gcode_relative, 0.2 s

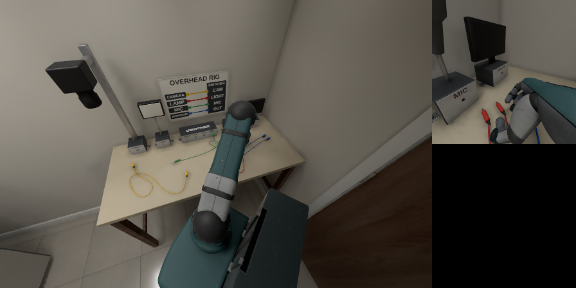R 225 -644 898, 55 -30 -78, -48 -88 0, 22, tips 16 21 106, 17 73 107, 7 43 74. Base. Head -59 47. Camera -19 105 1629, 36 -59 -73, -86 -52 0

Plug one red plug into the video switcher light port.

G91 G1 X16.8 Y-10.3 Z-13.8 A0.4 B-0.3 C1.0 S22.1
